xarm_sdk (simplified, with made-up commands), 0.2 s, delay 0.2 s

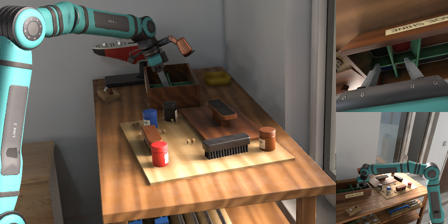R 830 160 881, 28 -18 -95, 53 85 0, 66. Base. Camera -364 -1482 1472, 56 76 -33, 79 -61 -7
arm.set_servo_cartesian([830.5, 160.3, 880.5, -179.8, 19.1, 147.8])
arm.set_gripper_position(509)
base.move(0.0, 0.0, 0.0)

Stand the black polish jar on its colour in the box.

arm.set_servo_cartesian([796.5, 106.5, 937.8, -179.9, 19.1, 157.9])
base.move(0.0, -0.1, 0.0)
